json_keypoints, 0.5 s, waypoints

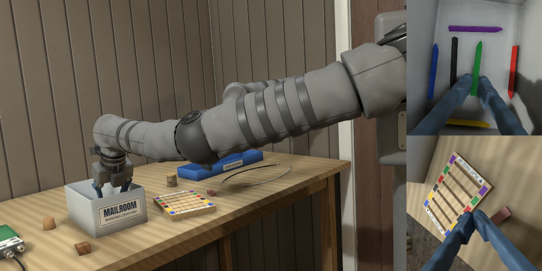R 600 -171 98, 28 48 -83, 16 -88 -45, 0. L 774 99 30, 31 -19 -93, -52 -85 -1, 7. Camera 87 908 383, 43 -89 -15, -90 -42 -9
{"right": {"points": [566.7, -228.2, 197.6, 598.5, -161.9, 102.3, 601.8, -179.4, 93.3]}, "left": {"points": [736.7, 122.0, 141.2, 767.3, 87.9, 29.5, 781.6, 111.1, 29.6]}}

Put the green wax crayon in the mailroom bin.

{"right": {"points": [566.6, -228.3, 197.5, 595.3, -144.4, 111.3, 605.0, -197.0, 84.2]}, "left": {"points": [737.7, 122.1, 138.1, 764.2, 82.3, 26.2, 785.3, 116.7, 26.3]}}
